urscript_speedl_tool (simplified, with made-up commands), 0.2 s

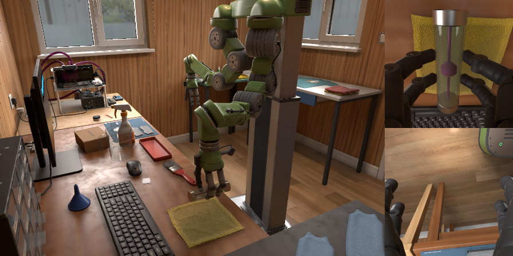R -12 482 1760, 0 100 0, 30 0 -95, 126, tips 18 -74 147, 18 74 147, -18 74 147, -18 -74 147. L 46 508 771, 0 100 0, 42 0 -91, 30, tips 18 23 145, 18 -23 146, -18 -23 146, -18 23 146. Base. Camera 597, -1 35 94, 100 2 0

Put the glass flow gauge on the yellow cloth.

right: speedl(in_tool([0.002, -0.001, 0.000, 0.00, 0.00, 0.00]), a=5)
right: rq_move(0)
right: set_thumb([0.000, 0.000, 0.000])
right: set_index([0.000, 0.000, 0.000])
right: set_middle([0.000, 0.000, 0.000])
right: set_ring([0.000, 0.000, 0.000])
left: speedl(in_tool([-0.102, 0.003, 0.129, 0.00, 0.00, 0.04]), a=5)
left: rq_move(224)
left: set_thumb([0.000, 0.000, 0.000])
left: set_index([0.000, 0.000, 0.000])
left: set_middle([0.000, 0.000, 0.000])
left: set_ring([0.000, 0.000, 0.000])
set_base([0.000, 0.000, 0.00])
